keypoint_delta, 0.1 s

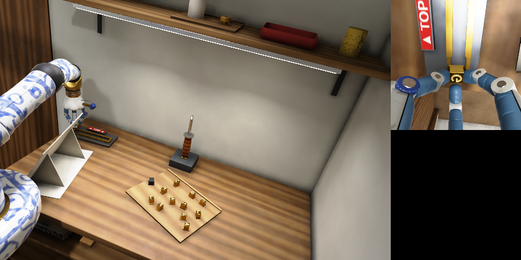R -435 740 1181, 1 100 5, -67 5 -74, 14, tips 0 -16 147, 14 10 147, -10 5 145. Base. Camera 801, 8 50 86, 99 -17 0

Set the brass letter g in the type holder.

R497512489494498508514499529t500504498i495495497m500500500 B500500500
